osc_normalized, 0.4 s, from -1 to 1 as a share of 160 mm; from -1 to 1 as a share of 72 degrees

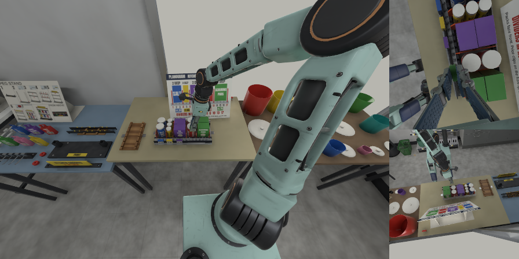R 441 109 948, 0 20 -98, 100 1 0, 13. Base. Camera -5 130 1477, 62 -4 -78, -7 -100 0

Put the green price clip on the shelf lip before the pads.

[-0.128, -0.324, -0.339, 0.001, 0.002, -0.050, 0.88, 0.000, 0.000, 0.000]
